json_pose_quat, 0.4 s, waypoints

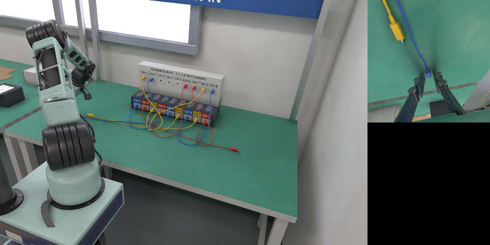R 519 467 27, -3 50 -87, -100 -8 -1, 26. Base. Camera -407 -434 674, 82 26 -50, 34 -94 6
{"arm": {"position": [0.519, 0.467, 0.027], "rotation": [0.179, -0.709, 0.656, 0.188], "gripper": 0.026}, "base": [0.000, 0.000, 0.000]}

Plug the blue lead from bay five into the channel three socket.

{"arm": {"position": [0.518, 0.466, 0.026], "gripper": 0.000}}
